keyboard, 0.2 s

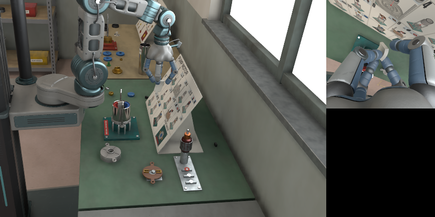R 34 671 1388, 0 100 0, -9 0 -100, 2, tips 0 -8 157, 39 0 157, 0 13 157, -19 0 157. Base. Camera 919, 4 50 86, 100 -8 0

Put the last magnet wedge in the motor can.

> x2 B -6 0 0.0
